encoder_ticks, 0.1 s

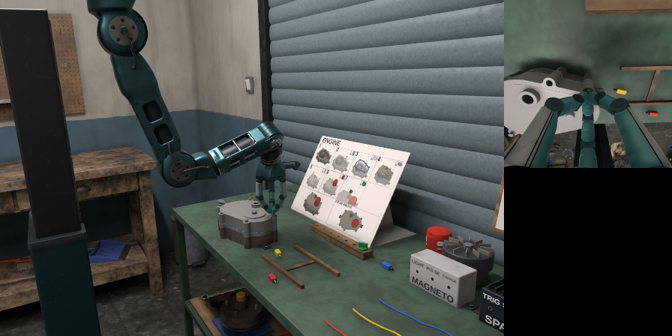R joints 6 11 99 35 -90 121, 469 20 109, -1 -1 -100, -52 -85 1, 0, tips 0 -8 153, 5 3 152, -7 4 153. Torso joints 831. Base. Camera -109 -996 520, 44 87 -24, 89 -46 -5
2119,2169,3171,2447,1023,3430,0,0,-8,153,5,3,152,-7,4,153,831,0,0,2048

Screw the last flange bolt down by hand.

2131,2235,3073,2519,846,3160,7,0,8,145,-13,-8,140,12,-7,140,831,0,0,2048
